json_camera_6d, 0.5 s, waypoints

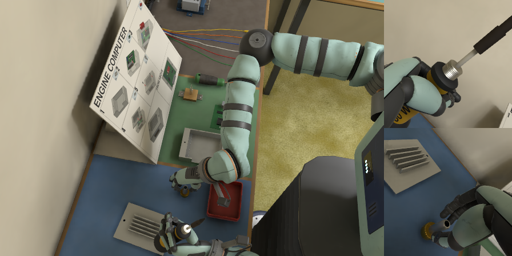R -18 165 938, -7 51 86, -98 -18 3, 22, tips 13 22 104, 18 57 106, 3 57 105. L -53 196 752, -51 -81 28, 82 -36 44, 0, tips 12 -40 101, 17 -35 102, 3 -37 102. Base. Camera 1736, 6 -50 -86
{"right": {"position": [-0.018, 0.165, 0.938], "rotation": [-0.169, 0.843, -0.510, -0.983, -0.180, 0.029], "gripper": 0.022, "thumb": [0.013, 0.022, 0.104], "index": [0.018, 0.057, 0.106], "middle": [0.003, 0.057, 0.105]}, "left": {"position": [-0.053, 0.196, 0.752], "rotation": [0.259, -0.458, -0.850, 0.819, -0.362, 0.445], "gripper": 0.000, "thumb": [0.012, -0.040, 0.101], "index": [0.017, -0.035, 0.102], "middle": [0.003, -0.037, 0.102]}, "base": [0.000, 0.000, 0.000]}

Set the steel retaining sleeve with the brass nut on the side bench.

{"right": {"position": [-0.014, 0.137, 0.894], "rotation": [-0.085, 0.869, -0.487, -0.992, -0.120, -0.042], "gripper": 0.021, "thumb": [0.013, 0.022, 0.104], "index": [0.018, 0.056, 0.105], "middle": [0.003, 0.056, 0.105]}, "left": {"position": [-0.053, 0.186, 0.760], "rotation": [0.258, -0.455, -0.853, 0.829, -0.350, 0.437], "gripper": 0.000, "thumb": [0.026, -0.069, 0.080], "index": [0.014, -0.009, 0.082], "middle": [0.005, -0.028, 0.096]}, "base": [0.000, 0.000, 0.000]}
